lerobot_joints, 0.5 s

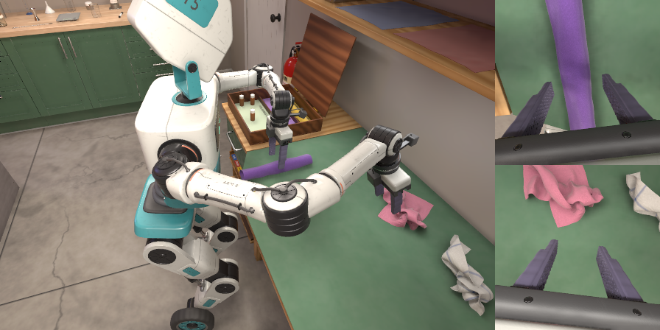R joints 105 38 -97 76 -87 75 -157, 638 -218 159, 35 11 -93, 28 -96 0, 63. L joints 82 34 -79 121 88 -99 104, 354 103 61, -1 0 -100, 31 -95 -1, 78. Torso joints 282. Base. Camera 215 -790 812, 2 75 -66, 100 -4 -1
{"right_j1.pos": 105.0, "right_j2.pos": 37.7, "right_j3.pos": -97.2, "right_j4.pos": 76.1, "right_j5.pos": -87.0, "right_j6.pos": 74.6, "right_j7.pos": -157.4, "right_grip.pos": 49, "left_j1.pos": 82.0, "left_j2.pos": 33.8, "left_j3.pos": -78.9, "left_j4.pos": 120.8, "left_j5.pos": 88.2, "left_j6.pos": -99.3, "left_j7.pos": 104.1, "left_grip.pos": 61, "t1.pos": 281.7, "forward.pos": 0.0, "left.pos": 0.0, "turn_left.pos": 0.0}

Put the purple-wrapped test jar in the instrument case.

{"right_j1.pos": 105.0, "right_j2.pos": 37.7, "right_j3.pos": -97.2, "right_j4.pos": 76.1, "right_j5.pos": -87.0, "right_j6.pos": 74.6, "right_j7.pos": -157.4, "right_grip.pos": 49, "left_j1.pos": 77.6, "left_j2.pos": 33.8, "left_j3.pos": -82.5, "left_j4.pos": 120.4, "left_j5.pos": 81.8, "left_j6.pos": -95.8, "left_j7.pos": 103.4, "left_grip.pos": 61, "t1.pos": 281.7, "forward.pos": -0.1, "left.pos": 0.0, "turn_left.pos": 0.0}
